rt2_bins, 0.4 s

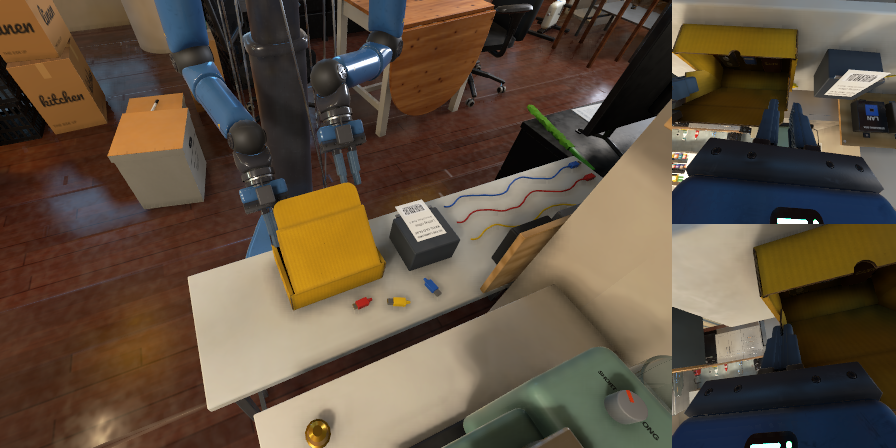R 453 -174 112, 77 1 -64, 2 100 4, 2. L 396 13 171, 71 -3 -71, 12 99 7, 18. Base. Camera 884 -230 683, -58 25 -77, 38 93 2

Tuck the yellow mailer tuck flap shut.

0 128 128 128 128 128 128 243 140 106 155 169 172 62 86 128 128 128
